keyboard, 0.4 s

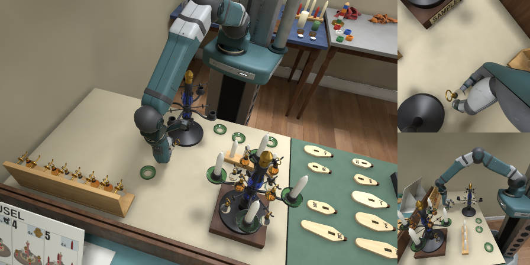R -48 691 559, 20 63 75, -7 77 -63, 13, tips 16 27 124, 16 65 125, 7 44 63. Base. Camera 785, 6 73 68, 100 -8 0

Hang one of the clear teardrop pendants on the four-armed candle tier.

> d39 r8 w16 i6 q24 l12 x13
